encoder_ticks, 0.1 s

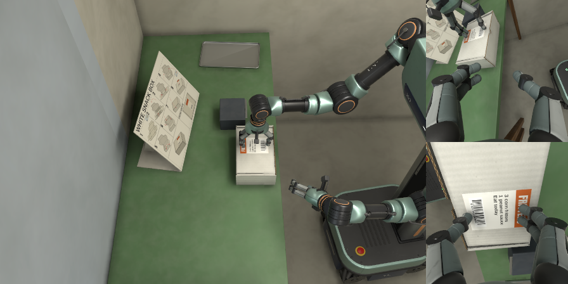R joints 38 -5 65 -5 -100 13, 615 -195 872, 5 -1 -100, 98 -18 5, 81, tips 0 -53 146, 12 46 147, -12 45 147. L joints 5 -1 105 48 -88 -11, 492 54 919, 25 -76 -60, -87 10 -48, 56, tips 0 37 145, 12 -35 146, -12 -36 147. Torso joints 749. Base. Camera 841 764 2368, -3 -55 -83, -99 15 -6
2475,1987,2791,1990,910,2192,81,0,-53,146,12,46,147,-12,45,147,2099,2034,3243,2599,1043,1922,56,0,37,145,12,-35,146,-12,-36,147,749,0,0,2048

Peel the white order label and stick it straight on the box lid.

2489,1989,2762,1997,912,2194,83,0,-53,146,12,47,147,-12,46,147,2101,2034,3241,2599,1044,1922,55,0,37,145,12,-35,146,-12,-36,147,749,0,0,2048
